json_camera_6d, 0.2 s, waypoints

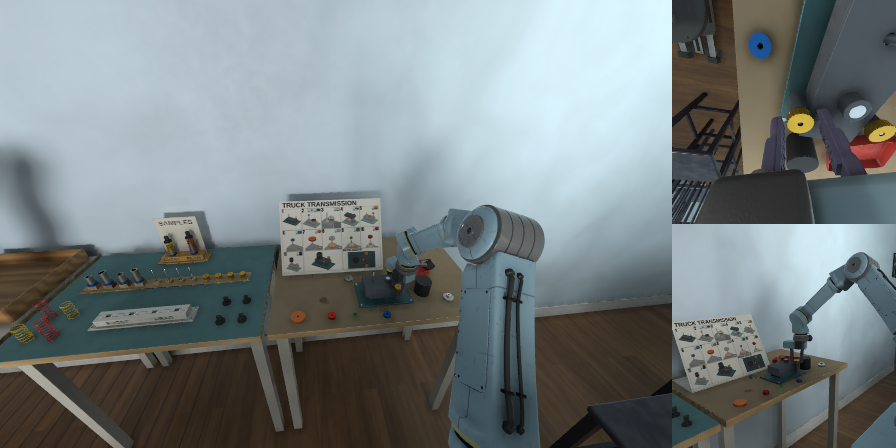R 225 222 826, 0 86 51, -50 -44 75, 33. Camera 1489, 0 -86 -51
{"arm": {"position": [0.225, 0.222, 0.826], "rotation": [-0.868, 0.254, -0.426, -0.496, -0.442, 0.748], "gripper": 0.033}}

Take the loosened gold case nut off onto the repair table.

{"arm": {"position": [0.218, 0.223, 0.825], "rotation": [-0.999, 0.027, -0.040, -0.048, -0.508, 0.860], "gripper": 0.033}}
